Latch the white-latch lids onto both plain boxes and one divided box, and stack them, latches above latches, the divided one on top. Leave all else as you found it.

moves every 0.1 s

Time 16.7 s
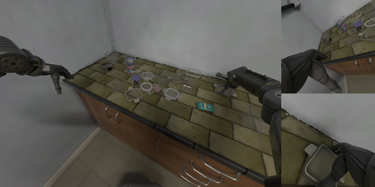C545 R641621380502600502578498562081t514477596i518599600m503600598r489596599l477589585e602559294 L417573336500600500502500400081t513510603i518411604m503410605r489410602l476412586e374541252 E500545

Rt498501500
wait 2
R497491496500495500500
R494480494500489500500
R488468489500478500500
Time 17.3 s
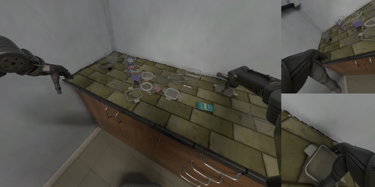C545 R640620380502600502577497564081t513478596i518598600m503600599r489596599l477589585e605557291 L417573336500600500502500400081t513510603i518411604m503410605r489410602l476412586e374541251 E500545

R482460484500468500500
R477458481500461500500t499502501i500498500m500498501r501497501
R475459481500458500500t500506503i500495501m500495503l500498501
R475463481500458501500i500496501
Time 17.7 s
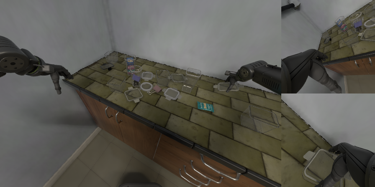C545 R633606375502600502543497590081t513480597i517589604m503598600r489598599l477589585e616550278 L417573336500600500502500400081t513510603i518411604m503410605r489410602l476412586e374541251 E500545

R476466482500459501500t500506503i500496501m500496503l500498501e514492475
R479471485500464501500t499507503i500498500m500496502l499499500e509496483
R484478488500472501500i500501500m500496502l499504498e505498491
R490486492500483501500t500505502m500496502r500499500e502499496
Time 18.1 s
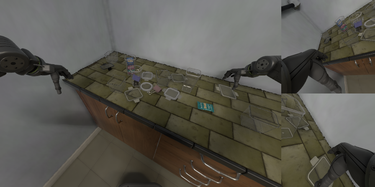C545 R626596370501600503505497600081t513486600i517582606m503594602r490594600l477584588e620548271 L417573336500600500502500400081t513510603i518411604m503410605r489410602l476412586e374541252 E500545

Rt500500502i501509497m500498502r500497502
Rt500499500i500505498m500502499
R499499499500499500500t500497499i500505498m500501500r499500500
Rt500500501m500499501r499499500
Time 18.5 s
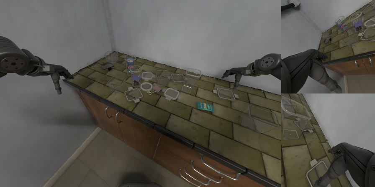C545 R625594369500600503494497600081t513487602i517586605m503593603r490592601l476589585e620548270 L417574336500600500502500400081t513510603i518411604m503410605r489410602l476412586e374541251 E500545

Rt500501501
Rr500499501
B499496493
B497487478
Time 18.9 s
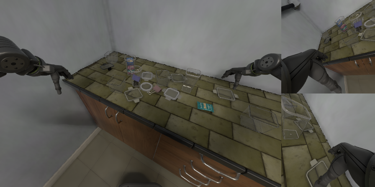C545 R625594369500600503494497600081t513488603i517586605m503591605r489592602l476589585e621548270 L417574336500600500502500400081t513510603i518411604m503410605r489410602l476412586e374541251 E500545

B494476460
B492467446
B491463440
B491464441
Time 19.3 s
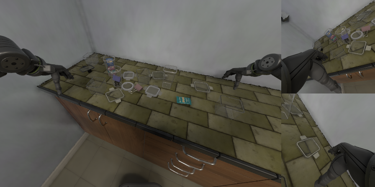C545 R625594368500600503494497600081t513488603i517586605m503591605r489591602l476589585e621548270 L417573336500600500501500400081t513510603i518411604m503410605r489410602l476412586e374541251 E500545

B493469450
B495479465
B498491484
hold
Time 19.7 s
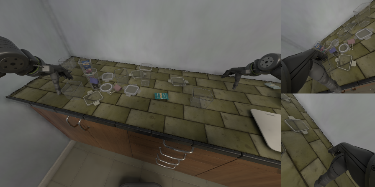C545 R624595369499600503494497600081t513488603i517586605m503591605r489591602l476589585e618548271 L416573336499600500502500400081t513510603i518411604m503410605r489410602l476412586e371542252 E500545

hold
hold
hold
hold
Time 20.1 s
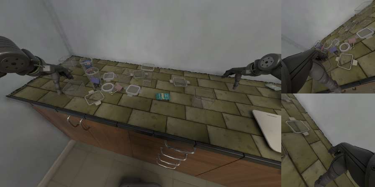C545 R625594369500600503494497600081t513488603i517587605m503591605r489591602l476589585e621548270 L417574336500600500502500400081t513510603i518411604m503410605r489410602l476412586e374541251 E500545

hold
hold
hold
R489501505500501500500t500496498i500509496m500505498r500504497l500503498
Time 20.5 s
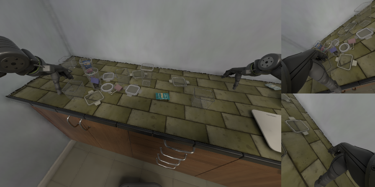C545 R625594369500600503494497600081t513488603i517587605m503591605r489591602l476589585e620548270 L417574336500600500502500400081t513510603i518411604m503410605r489410602l476412586e374541251 E500545

R479503511t500491495i500511494m500510494r500510494l501506495
R464507520500502500500t500486492i500517490m500513491r500512492l499513488
R452509528500503500500t499487491i500515490m500510492r500513491
R444510532500504500500i501512490m500509493r500508494
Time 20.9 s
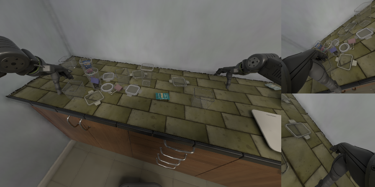C545 R614596375500600502496498600081t513476596i517600599m503602597r489603594l476598578e617548276 L417573336500600500502500400081t513510603i518411604m503410605r489410602l476412586e373541252 E500545

R441510534500504500500t500496496i501506494r500505496e471495539
R441510534500504500500i501504495
R441510534500504500500l499503497
R441511534500504500500i500501499
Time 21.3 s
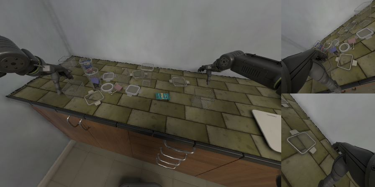C545 R595600387500600502501498600081t513472592i518607592m503608593r489608590l476601575e607547289 L417573336500600500502500400081t513510603i518411604m503410605r489410602l476412586e374541251 E500545

R441512533500504500500l499503497
R444514532500504499500
R449516529
R463518521501502500500
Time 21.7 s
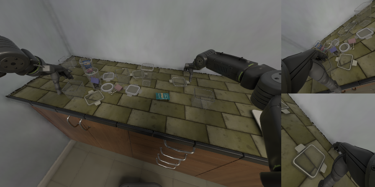C545 R575605398500600501506499600081t513472592i518607592m503608593r489608590l475603572e590550301 L417573336500600500502500400081t513510603i518411604m503410605r489410602l476412586e374541251 E500545

R477518512
R490513505501501500500
hold
hold
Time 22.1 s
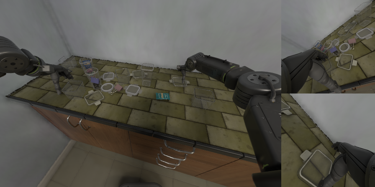C545 R569610401500600501507499600081t513472592i518607592m503608593r489608590l475603572e584553305 L417573336500600500502500400081t513510603i518411604m503410605r489410602l476412586e374541251 E500545

hold
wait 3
R502499498
hold
hold
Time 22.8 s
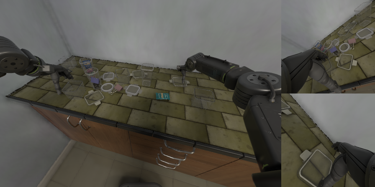C545 R569610401501600501507499600081t513472592i518607592m503608593r489608590l475603572e584553305 L417573336500600500502500400081t513510603i518411604m503410605r489410602l476412586e374541251 E500545

hold
R501506498
R501513497e497504501
R501522497
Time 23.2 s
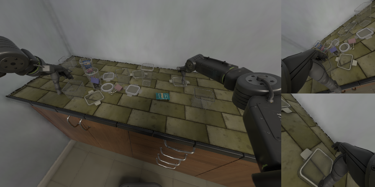C545 R570613401501600502507498600081t513472592i518607592m503608593r489608590l475603572e584554305 L417574336500600500502500400081t513510603i518411604m503410605r489410602l476412586e374541251 E500545

R501526497
R501524497
R501518498
R500511498
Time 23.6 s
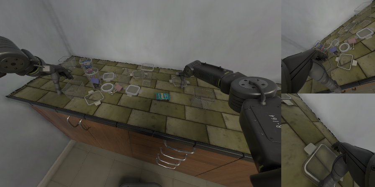C545 R570621401500600501507499600081t513472592i518607592m503608593r489608590l475603572e583558305 L417574336500600500502500400081t513510603i518411604m503410605r489410602l476412586e374541251 E500545

hold
hold
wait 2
Rt500505504i500495504m500495504r500495504l502495505
Rt500510507i500489508m500489508r500489508l502490510
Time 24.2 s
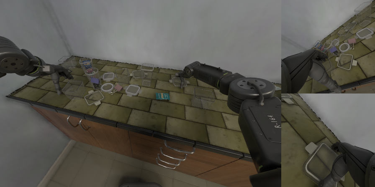C545 R570622401501600501507499600081t513472593i518606593m503607594r489607591l475603573e582559305 L417574336500600500502500400081t513510603i518411604m503410605r489410602l476412586e374541251 E500545

Rt500511507i500489508m500488508r500488508l501490510
Rt500506505i500488508m500488508r500488508l500490508
Rt500498498i500499500m500500499r501500500l500498501
Rt500501500i500498500m500500498r500499500
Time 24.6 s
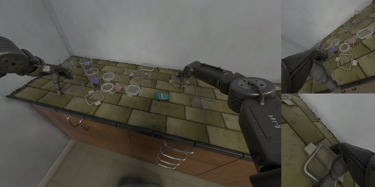C545 R570621401501600502507498600081t513476597i518599600m503600601r489597599l476591584e582559306 L417574336500600500502500400081t513510603i518411604m503410605r489410602l476412586e374541251 E500545

Rt499503500i500498499
Rt500509504i500495501m500496502r500499501l500499501
Rt500509504i500494502m500495503r500499500l500496503
Rt500506503r500498501
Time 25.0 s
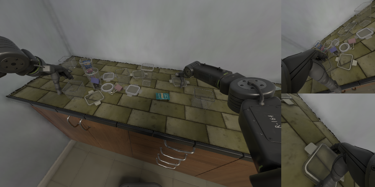C545 R570621401501600502507498600081t513479597i518599599m503600599r489598598l476592582e582559305 L417574336500600500502500400081t513510603i518411604m503410605r489410602l476412586e374541251 E500545

Rt499505502i500494503m500494502r500496502
Rr500497501
R501500498r500496502
R501492497500500501500
R502481495500498501500
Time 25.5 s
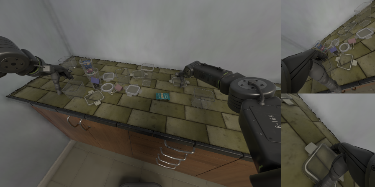C545 R570621401500600502507498600081t514481598i518599599m503598600r489598598l476589584e583558305 L417574336500600500502500400081t513510603i518411604m503410605r489410602l476412586e374541251 E500545

R504466489500493501500t497503501i500493503m500496502r501495502
R506454481500486500500
R509452469500477500500e541476475
R513456460500470500500r500494502e546483468
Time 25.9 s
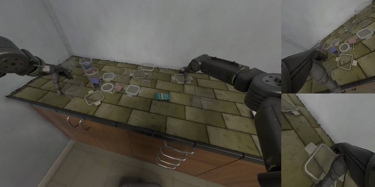C545 R571608396500600502493498600081t513481598i518599599m503599601r490598598l476589585e593551300 L417574336500600500502500400081t513510603i518411604m503410605r489410602l476412586e374541251 E500545

R515464454500465500500e546492463
R517472451500462500500e541499464
R517479450500460501500e534503468
R516483450500460501500
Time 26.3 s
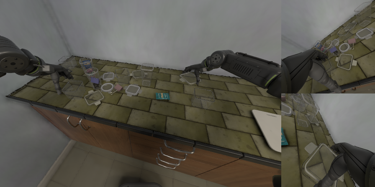C545 R577597380500600502453498588081t513481598i518599599m503598601r489598598l476589585e608549288 L417573336500600500502500400081t513510603i518411604m503410605r489410602l476412586e374541251 E500545

R516486450500460501500
R516488450500460500500
R516490451499460500500t496502501m501497501r501494502
R514493453499463500500
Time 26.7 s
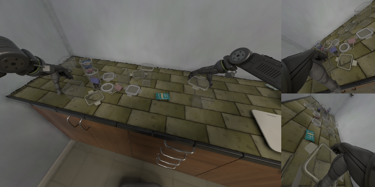C545 R582593364499600502418498557081t513481598i518599599m503598601r489598598l476589585e615551279 L417574336500600500502500400081t513510603i518411604m503410605r489410602l476412586e374541251 E500545

R512497463499470500500
R508501473499479501500
R504502485499488501500t499504501i500495502r500495502
R502502493
